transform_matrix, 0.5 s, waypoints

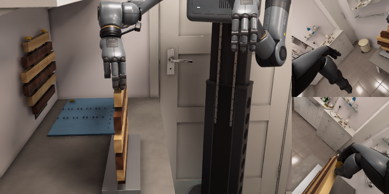R 698 -76 352, 1 0 -100, 77 64 0, 24, tips 17 27 124, 25 67 124, 6 67 124, -13 40 66. L 509 215 464, 0 0 -100, -94 -33 0, 96, tips 17 13 122, 29 -106 123, 6 -107 125, -18 -107 121. Camera 1424 490 627, -79 -51 -33, -54 84 -2
right matrix: -0.640 0.769 0.006 0.698 0.769 0.640 -0.004 -0.076 -0.007 0.002 -1.000 0.352; gripper: 0.024; thumb: 0.017 0.027 0.124; index: 0.025 0.067 0.124; middle: 0.006 0.067 0.124; ring: -0.013 0.040 0.066
left matrix: 0.330 -0.944 -0.001 0.509 -0.944 -0.330 0.003 0.215 -0.004 0.000 -1.000 0.464; gripper: 0.096; thumb: 0.017 0.013 0.122; index: 0.029 -0.106 0.123; middle: 0.006 -0.107 0.125; ring: -0.018 -0.107 0.121

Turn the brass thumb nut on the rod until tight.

right matrix: -0.582 0.813 0.009 0.700 0.813 0.582 0.003 -0.074 -0.003 0.009 -1.000 0.353; gripper: 0.018; thumb: 0.017 0.025 0.124; index: 0.025 0.058 0.125; middle: 0.006 0.059 0.124
left matrix: 0.330 -0.944 -0.001 0.509 -0.944 -0.330 0.003 0.216 -0.003 0.000 -1.000 0.464
